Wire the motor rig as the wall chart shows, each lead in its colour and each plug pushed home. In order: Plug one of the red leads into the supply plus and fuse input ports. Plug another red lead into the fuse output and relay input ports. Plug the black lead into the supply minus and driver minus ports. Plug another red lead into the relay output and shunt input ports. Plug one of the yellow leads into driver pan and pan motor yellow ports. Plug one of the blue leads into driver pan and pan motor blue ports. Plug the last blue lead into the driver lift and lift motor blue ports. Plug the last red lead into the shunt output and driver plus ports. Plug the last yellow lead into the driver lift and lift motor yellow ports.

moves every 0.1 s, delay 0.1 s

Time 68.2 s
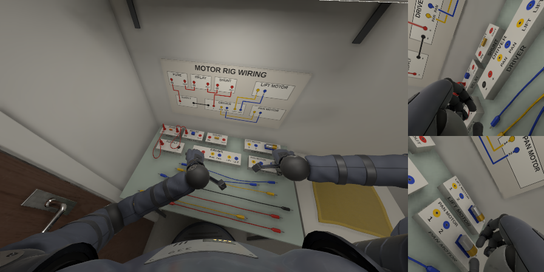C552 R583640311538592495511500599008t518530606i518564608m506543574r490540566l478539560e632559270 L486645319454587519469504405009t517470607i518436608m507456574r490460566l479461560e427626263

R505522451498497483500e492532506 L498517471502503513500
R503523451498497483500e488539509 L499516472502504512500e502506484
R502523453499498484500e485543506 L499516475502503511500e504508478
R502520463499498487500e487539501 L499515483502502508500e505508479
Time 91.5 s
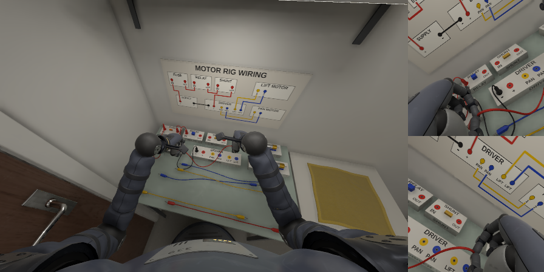C552 R526629339482598505519499598000t518538607i519551608m507545563r490543556l478542551e572629260 L474629336519598496477500403000t517460607i521449608m506455563r490457556l478459551e427628256

R452489521503500515500t502513492i503488492e495492528 L498487535496500483500t502492495i500508495
R452489521503500515500t502514491i503487491e495490527 L499488535496500482500
R452490520503501515500t502516490i503486490e497488529 L501490536496500482500m500500499e498489523
R453491521503501515500t502517489e499486530 L504494538497499483500t503490495e494487524
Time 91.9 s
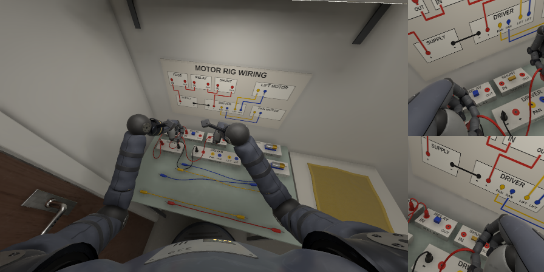C552 R504624349461592509520499598000t518538607i519551608m507545563r490543556l478542551e570625273 L475624352544589490477500403000t516460607i519449608m506455563r490457556l478459551e427624267

R457495523503501515500i503486490e498487525 L508501538497499485500t503489493i502510493e494487523
R469504529503501515500e499491516 L515511534498500488500t504487492i503511492e501489519
R486514531503501513500e502496505 L520519529499500492500t504486491i503513491e502490516
R508523529502501509500 L524524525499499495500t504484490i503514490e506492514
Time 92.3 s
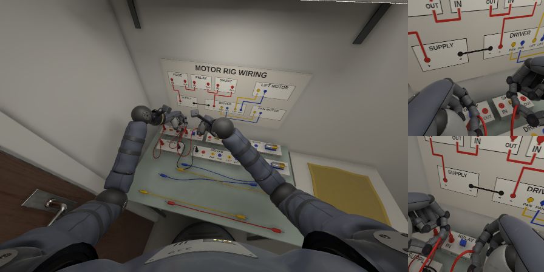C552 R493626359446583512521500598000t518539607i519551608m507545563r490543556l478542551e569620280 L481628364557581487477500403000t516460606i519449608m506455562r490457556l478459551e426619276

R523528526501500506500 L524527522500499497500e506492514
R529530525501500505500 L525528520500500497500e505491515
R528529523501501504500 L522526519500500498500e504489516
R523526519501501502500 L518523516500499499500e504490514
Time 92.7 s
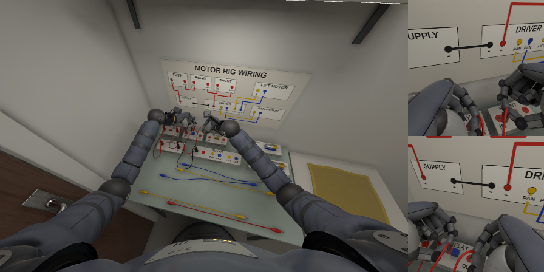C552 R504639371439578513522501598000t518539607i519551608m507545563r490543556l478542551e575620278 L492640375561578486477500403000t516460606i519449608m506455562r490457556l478459551e428614283

R518522514501500501500 L513520512e505492511
R513518510t502516490 L510517507e507496507
R508513506t501511493i502490494 L507512504501500500500
R503506502t501510494i502491495m500500499 L503506502
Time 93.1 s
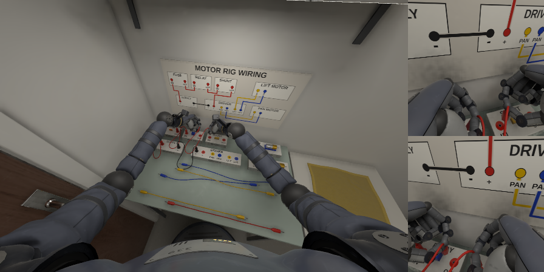C552 R508645375439578513521500598000t518539607i519551608m507545563r490543556l478542551e578620278 L495645378561578486478500403000t516460606i519449608m506455562r490457556l478459551e431612287

R501502500t501508495i502493495 Lt503489494i502510494
Ri502493495 Lt503492496i501507496
L500500499
Rm500500501
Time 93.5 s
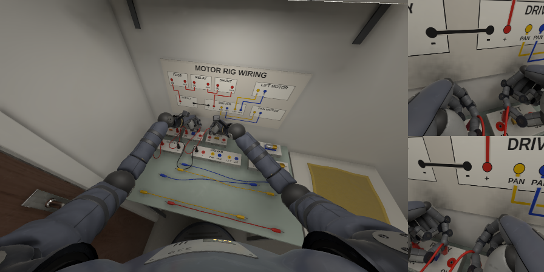C552 R509646375439578514522500598000t518538607i519551608m507545562r490543556l478542551e578620278 L496646378561578487478501403000t515460607i519449608m506455562r490457556l478459551e431612287

hold
hold
R499500500500500501500 L500500500499500498500
L500501500497500497500
R500500500500500501500 L500501500497500496500
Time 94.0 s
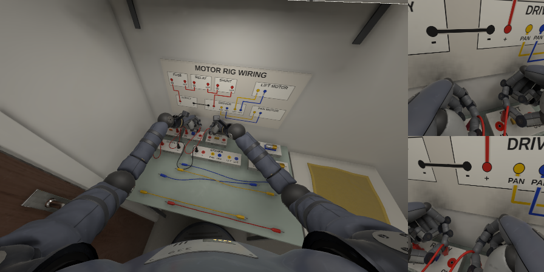C552 R508646375438577514522500598000t518538607i519551608m507545563r490543556l478542551e578620278 L496646378564576484478499403000t515460607i519449608m506455562r490457556l478459551e432612287

R500500500501500501500 L500500500497500495500
R500501499501500502500 L500501500497500495500
R500501499 L500501500497500495500
R501501500500500501500 L500501500497500495500
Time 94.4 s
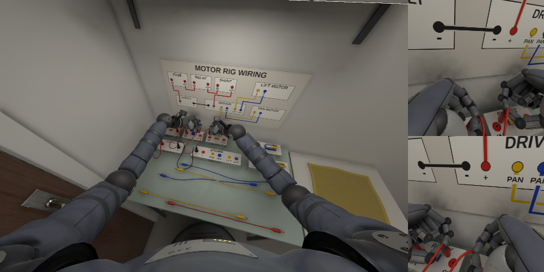C552 R508646375436576514522500598000t518538607i519551608m507545563r490543556l478542551e578620277 L496646378569570481478496403000t515460607i519449608m506455562r490457556l478459551e433612287

R500500500500500501500 L500501500497500496500
R500500500501500502500 L500501500497500496500
L500501500497500495500
R500501499500500501500 L500501500497500495500
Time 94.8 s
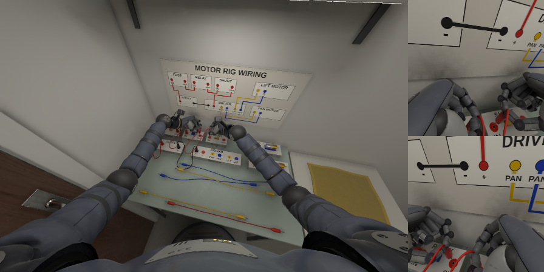C552 R508646375435575515522499598000t518538607i519551608m507545563r490543556l478542551e578620277 L496647378573565479477494403000t515460607i519449608m506455562r490457556l478459551e434611288

R500501500500500502500 L500501500497500496500
R500501500 L500501500498500496500
L500501500498500496500
L500500500498500497500
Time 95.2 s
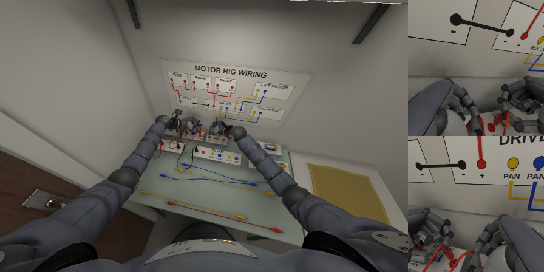C552 R508647375434573515522500598000t518538607i519551608m507545563r490543556l478542551e578621276 L496647378577559476477492403000t515460607i519449608m506455562r490457556l478459551e435611289

hold
hold
R499502499 L500502498
R498505499 L500504496
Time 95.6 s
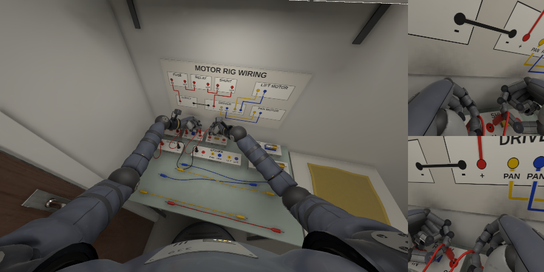C552 R508647375434573515522500598000t518538607i519551608m507545563r490543556l478542551e578621276 L496647377578558476477491403000t515460607i519449608m506455562r490457556l478459551e435611289

R499506499 L500506498
R501504500 L499506501
R502504500 L500504502499500500500
R502504500 L500503501
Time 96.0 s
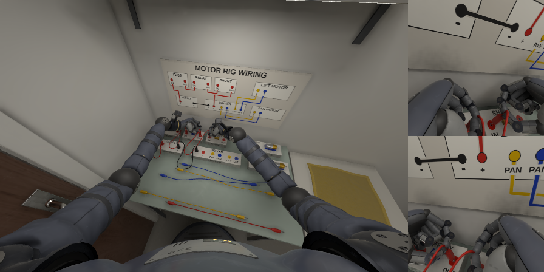C552 R508649375434573515522500598000t518538607i519551608m507545563r490543556l478542551e578621276 L496649378578558476477490403000t515460607i519449608m506455562r490457556l478459551e436611289

R501503500 L500502500498500500500
R500503501 L500502500498500499500
R500503501499500500500 L500503501498500499500
R500502501498500501500 L500503501498500500500t503491495i502508495
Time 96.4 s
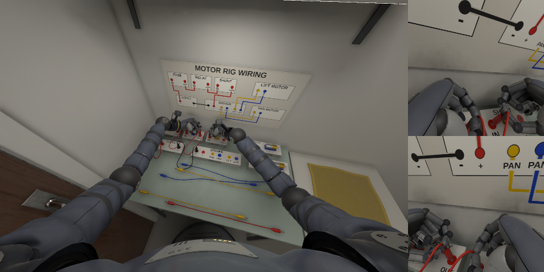C552 R508650376434573514522500598000t518538607i519551608m507545563r490543556l478542551e578621276 L496650378578557474476488404000t516460607i519449608m506455562r490457556l478459551e436610290

L501502500498500500500t503489494i502509494
R500502500 Lt504488493i503511493
Rt501510495i502492495 Lt504486492i503512492
Rt501511494i502490494 L500502500t504485490i503513490
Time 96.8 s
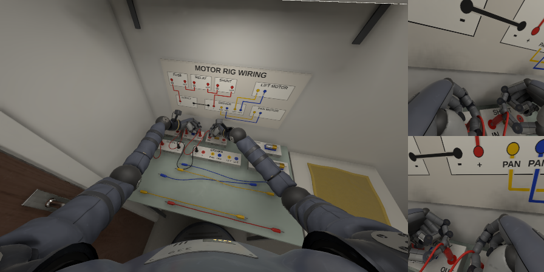C552 R508651376433573514522502598000t518538607i519551608m507545563r490543556l478542551e578621276 L496650378578557473476487404000t515460607i519449608m506455562r490457556l478459551e437609291

R500501500t501513493i502489493 Lt504483489i503514489
R500502500t502515491i503487491 L500503500
R500506500t502516490i503486490 L501507500
R500511500t502517489i503485489 L501512499t504484490
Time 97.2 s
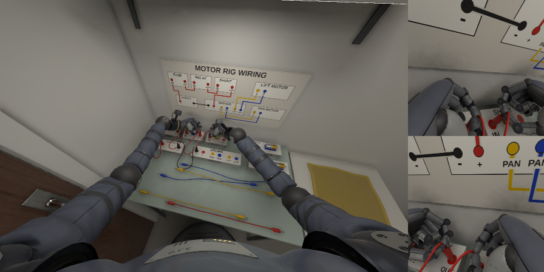C552 R508651376433573514522501598000t518539607i519551608m507545563r490543556l478542551e578621277 L496650378578557473476487404000t516460606i520449608m506455562r490457556l478459551e437609291

R500514500 L500516499
R500515501 L500517500
R500518500 L500519499
R500520500i503486490 L500522499
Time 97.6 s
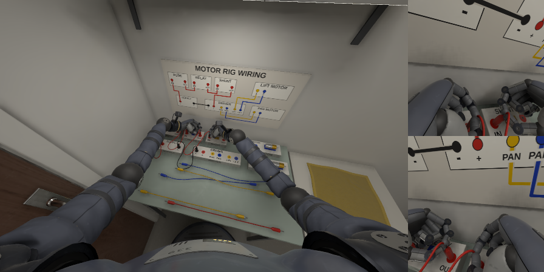C551 R508653377432572515522500598000t518539606i520551607m507545563r490543556l478542551e577621278 L496653380578557474476488404000t516460606i520449607m506455562r490457556l478459550e439608294

R501520501 L501519499
Rt501516491i503486491
hold
hold
L499518499
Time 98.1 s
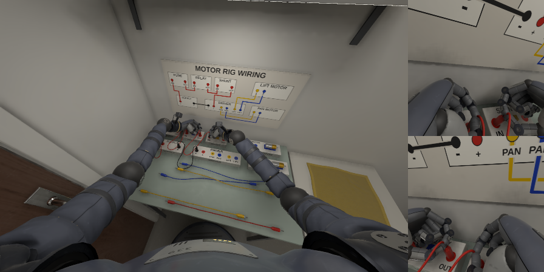C551 R508654377432572515522500598000t518539606i519551607m507545563r490543556l478542551e577622278 L496654380578557474476489404000t517460606i520450607m506455562r490457556l478459551e439608295

L498518500
L498518498
L498518496
L500518496
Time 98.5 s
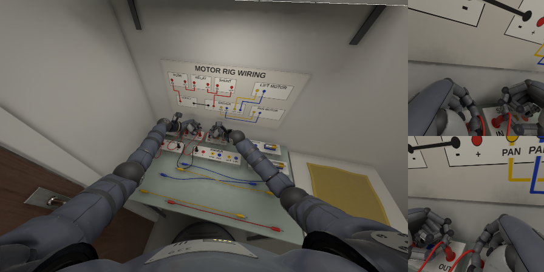C551 R508654377432572515522500598000t518538606i519551607m507545563r490543556l478542551e577622278 L496654380578557474476489404000t517460606i520450607m506455562r490457556l478458551e439608294

L502518496
L503518498
L503518500
L501518499
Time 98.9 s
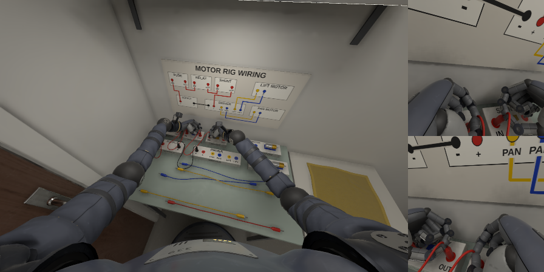C551 R508654377432572515522500598000t518539606i519551607m507545563r490543556l478542551e577622278 L497654381578557474476489404000t517460605i520450607m506455562r490457556l478459551e440607295

L499518498
hold
L500518498
L499518498
hold
R501515501 L499517498
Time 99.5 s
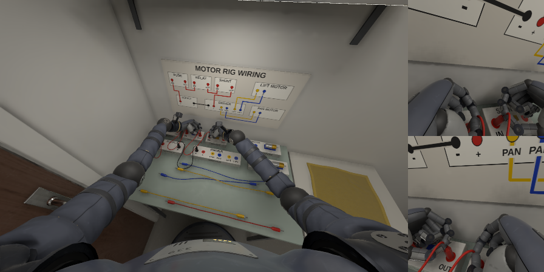C551 R508654377432572515522500598000t518538606i519551607m507545563r490543556l478542551e577622278 L496654380578557474476489404000t517460605i520450607m506455562r490457556l478459551e440608295

R501510501 L499511498
R501504501 L500505498
R501499500 L500501498
R500496500 L500497498i503513491
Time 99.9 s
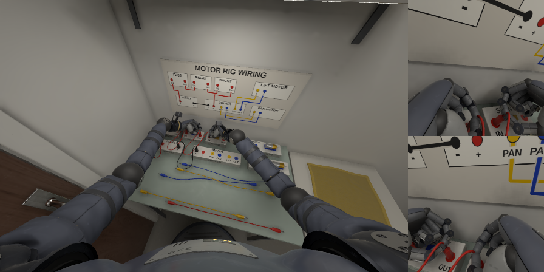C552 R508653376433573513522502598000t518539607i519551607m507545563r490543556l478542551e577621276 L496653378577557473476487404000t516460606i520449607m506455562r490457556l478459551e438609291

R500496500t501511493i502492494m499500502r500499502l501499501 L500497498t503489494i502508494m500500503r500501502l500501501
R500496500t500500497i500504498m499499504r500498507l501497503 L500497499t502499498i500498498m500501506r500501503l501502505
Rt500492501i499512500m499499509r500498506l500498505 Lt502507500i499491500m500500507r500502508l501503506
Rt500490500i498513501m500499505l500499504 Lt502508500i499490500m500501509r500501505l501501507
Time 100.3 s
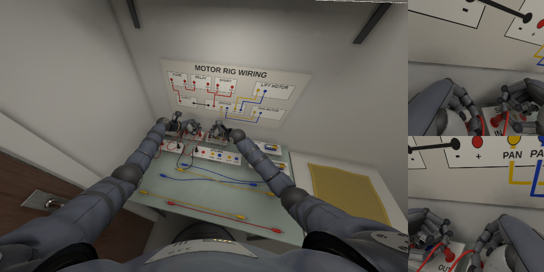C552 R508652376433573514522502598001t518535607i519558607m506544569r490541562l478540555e577621276 L496652378578556473476487404000t517463606i519444607m506456569r490459561l479461556e438609291

Rt500490500i498511501m500500503r500500502l500500503 Lt502508500i499491500
Rt500496500m500500502r500500502 Lt501505500i499496500r500500502
Rr500500502l500500502 Lt501504500i499497500r500500502
Rt500501500m500500502r500500502 L500501501t500500501r500500502
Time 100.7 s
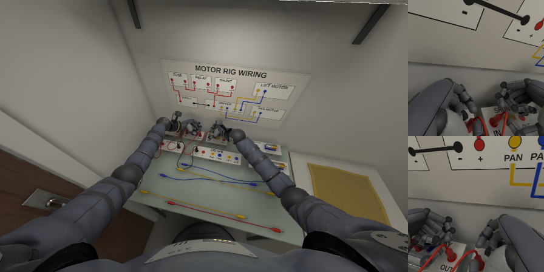C552 R508652375433573514522502598010t518529607i518563607m506544572r490540564l478540558e577621276 L496652378578556473476487404006t518470606i518439607m507457574r490459565l479461559e438609291

R502500501i499503501m500500502r500500502l501500502 Lt500498501i500497501r500500502
Rm500500502
Ri499503501 L499500501i499497501r500501501
R503499502500500499500 L499499501i499497501
R506495501499500496500 L497496502501499502500
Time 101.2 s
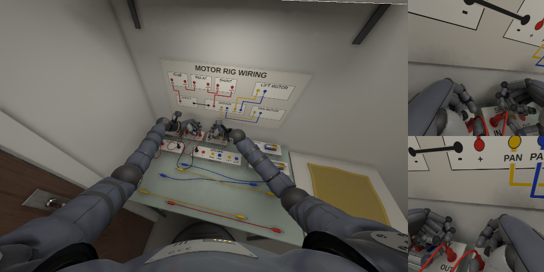C552 R508652375433573514522502598010t518529606i518564608m506544574r490541566l479539559e577621276 L496652378578557473476487404004t518468607i518439608m507457574r490460566l479461559e437609291

R509491500499500494500 L495493503502499505500
R511487500498500492500 L493489504503500507500
R512485499498500490500 L491487504503500509500
R511482498498500488500i500502500 L491486504503500509500
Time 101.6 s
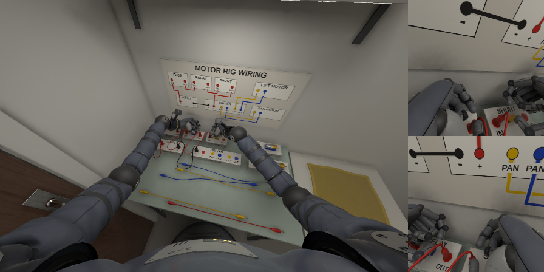C552 R512648375440579512522501598010t518529606i517565608m506544574r490541566l479539559e580620278 L493649379573563475477488403004t518467607i518439608m507457574r490460566l479461559e434610290

R510480496498499487500 L493485502503500509500
R509477493498497485500e509488514 L495481500503500511500
R507475488499496483500i500499500e509487515 L496478497503500513500e484494503
R506478483499496482500i500498500e506489512 L497478492503501515500
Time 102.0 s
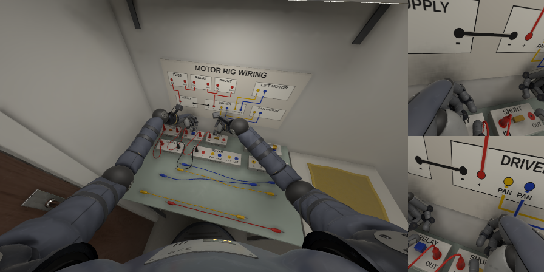C552 R517638371460591509519498598011t518529606i517566608m506544574r490541566l479539559e583615282 L490641378561576479480489403005t518467607i518437608m507457574r490460566l479461559e428608290

R504485478499496482500e503491509 L498481488503501516500i500501500
R502492475499496481500 L498485484504500516500i500502499
R501496474499496481500 L498490482504500516500
R501500472498496482500 L498495480503501516500
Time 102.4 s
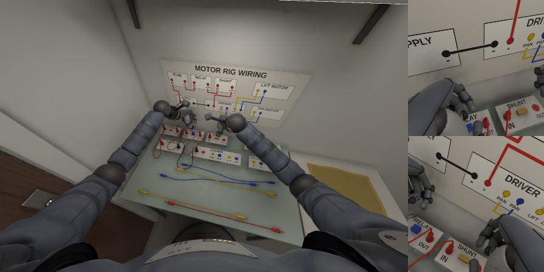C552 R519634362483598507513495599010t517529606i518565608m506544574r490541566l479539559e584613285 L488635374544588483482490402005t518467607i518438608m507457574r490460566l479461559e422607290

R501502472498496482500 L497498479503501516500i500501500
R501502472499496481500 L498499478503500516500
R500502472499496481500 L498500478503500516500
R500502471498496481500 L498501477503501516500
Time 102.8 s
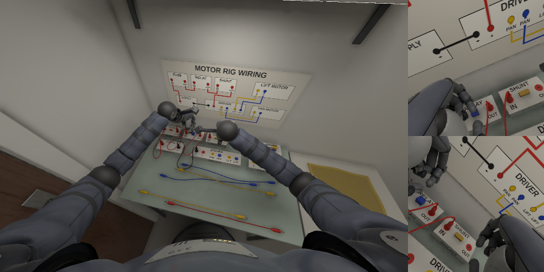C552 R520635350510599506506494600010t517529606i518565608m506544574r490541566l479539559e582612286 L486634365521597488485491402004t518467607i518438608m507457574r490460566l479461559e420607288

R501503471498496481500e495498506 L498502477503501516500
R504504470499496482500e497498504 L498502477503500516500
R508505469499496482500e499500501 L498501478503500516500
R512507470499496484500e497513486 L498501480503500515500
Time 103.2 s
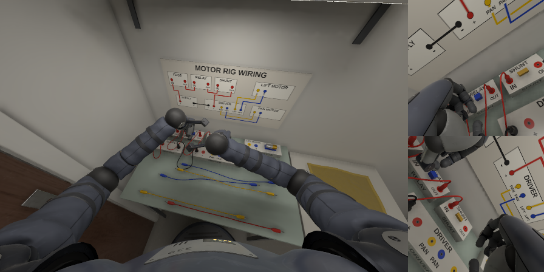C552 R523636337536593506498494600010t517529606i518565608m506544574r490541566l479539559e581612288 L484635355498600493486492401004t518467607i518439608m507457574r490460566l479461559e420607288

R516508471499497486500e490532460 L498502482503501514500
R522510471498498488500e492537444 L498503482503501513500
R532513470499499490500e507527442 L497505479503500514500
R540515470500499492500e521516443 L496507476503500516500
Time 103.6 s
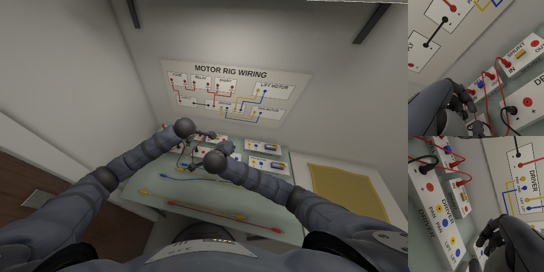C552 R532639325553585506493497600010t517529606i518565608m506544574r490541566l479539559e580624268 L482636347477597498487495401004t518467607i518439608m507457574r490460566l479461559e421607288

R544516471500499494500e526509441 L496510475503500516500
R545516473500499495500e526504438 L495513475503500516500
R544515473500499495500e528496441 L493517474503500516500
R543515472500499494500 L491522473504500516500
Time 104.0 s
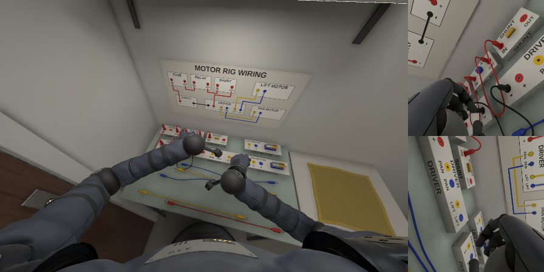C552 R550645312560580507492498600010t517529606i518565608m506544574r490541566l479539559e592626242 L479640336455589503488497401004t518467607i518439608m507457574r490460566l479461559e422609287

R544515472500499494500 L490528472504500516500
R541517475500499495500 L490531473503500515500
R534519479500499495500 L492530480502500513500
R524519485500500495500 L494527488502500510500e505506495
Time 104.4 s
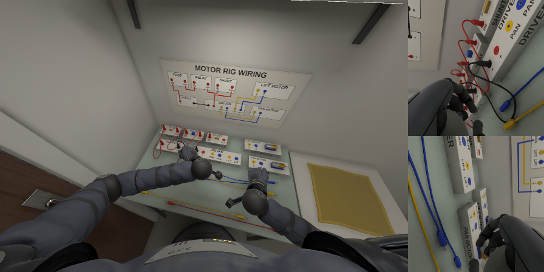C552 R569652301566575508490499599010t517529606i518565608m506544574r490541566l479539559e609615229 L474652325436577507488500401004t518467607i518439608m507457574r490460566l479461559e423614282

R512519492499500495500 L497522495501500506500
R503516498 L500515499500500503500
R499509500500500498500 L501507500
hold
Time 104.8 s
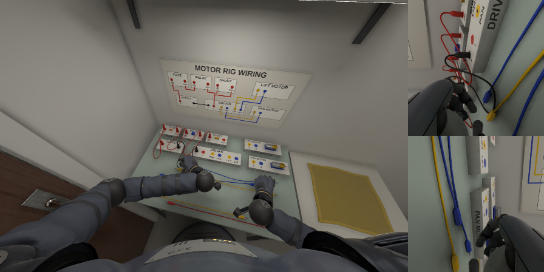C552 R574659298570571508489500599010t517529606i518565608m506544574r490541566l479539559e610614226 L473660323430571508488500401004t518467607i518439608m507457574r490460566l479461559e425615281

R500500500500500500500
L499500500
R500500500
hold
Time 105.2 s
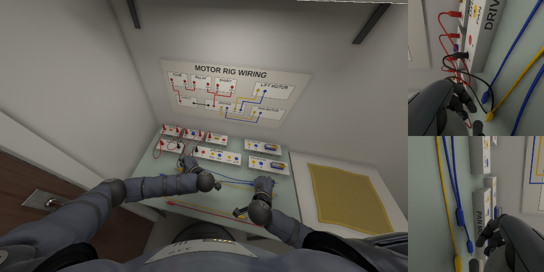C552 R574660298570571508489500599010t517529606i518565608m506544574r490541566l479539559e610614227 L473660323430571508488500401004t518467607i518439608m507457574r490460566l479461559e425615281

hold
R501503500 L500502500500502500500
R502508499 L500506500500505500500
R502512499 L500509501501507500500
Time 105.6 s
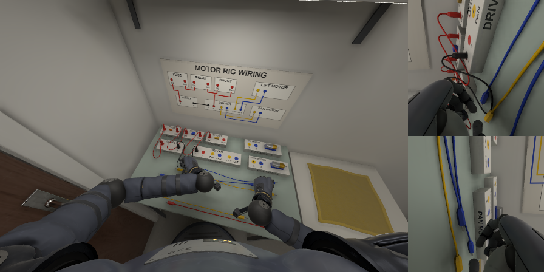C552 R574661298570571507489500599010t517529606i518565608m506544574r490541566l479539559e610614226 L473661323430571510485500401004t518467607i518439608m507457574r490460566l479461559e424615281

R502514499500501500500 L500510501501508500500
R502514499 L500511501500508500500
R501512499t500502500i500497500 L499513500499507500500t499498499i500503500
R500510500t500504500i501494500 L499513500500504500500t500496499i501505500
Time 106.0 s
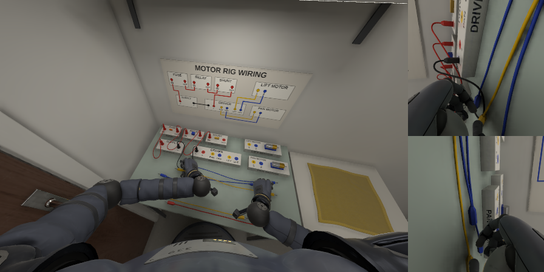C552 R575667298570571507490500600008t518530606i518564608m506544574r490541566l479539559e609615226 L473667324432571519473500404003t518466606i518440608m507457574r490460566l479461559e421615280

R500508500t500504500 L500512500t500496500i501505500
R500505500t500503500i501494499 L501508500500501500500t500497500i501505500
Rt500502500i501495500 Li501505500
Rt500502500i500495500 L500505499t500499500
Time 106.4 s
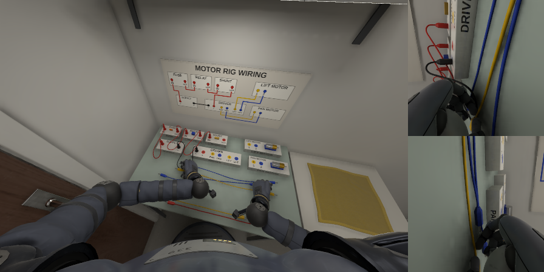C552 R575669298570571507490499600002t517534606i519558608m506544574r490541566l479539559e608615226 L473668325432571520472501404000t518463606i519444608m507457574r490460566l479461559e422616279

Rt500502500i500495500 Lt500498500i500501500
Rt500503500i500495500 L500505498t500497500
Rt500503500 Lt500500499i500501499
Rt500503500i500495500 Lt500498498i501504498m500500499r500500499l500500499
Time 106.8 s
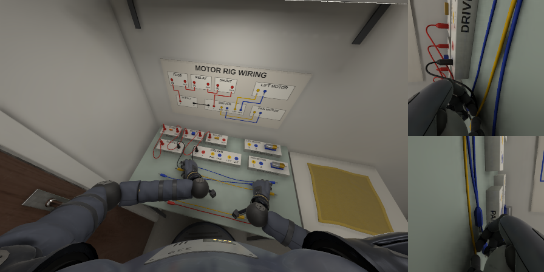C552 R575668298570571507490499600000t517537606i519555608m506544574r490541566l479539559e608615226 L473668325432571520472501404000t518461606i519444608m507457574r490460566l479461559e422616279

Rt500503500 L500504498t500498498i501505498m500500497r500500497l500500498
R500497499499502500500t501504500i501495500 L501499497i501505498l500500497
R499490498499505500500t501504500i501495499e496503503 L502491496m500500497r500500497e499497504
R499480500500508500500t500505499i501495498e494505505 L502481497m500500497r500500497l501499498e499494507
